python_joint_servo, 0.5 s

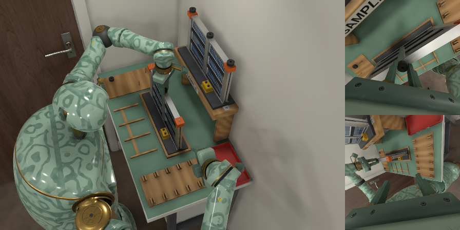R joints 109 59 -73 113 -76 87 -150, 433 -140 326, -3 70 -71, 4 -71 -70, 69. L joints 117 60 -93 113 -119 120 -31, 453 286 213, 0 0 -100, -70 -71 0, 26. Torso joints 262. Base. Camera 176 -625 1259, 20 58 -79, 95 -32 1
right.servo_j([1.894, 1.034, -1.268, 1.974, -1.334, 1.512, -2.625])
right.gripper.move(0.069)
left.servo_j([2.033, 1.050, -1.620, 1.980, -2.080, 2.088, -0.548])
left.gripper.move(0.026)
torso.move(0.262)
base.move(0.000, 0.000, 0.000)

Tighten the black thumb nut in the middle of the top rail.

right.servo_j([1.888, 1.037, -1.271, 1.974, -1.334, 1.508, -2.630])
left.servo_j([2.136, 1.034, -1.752, 1.974, -2.004, 2.000, -1.568])
left.gripper.move(0.000)
torso.move(0.264)
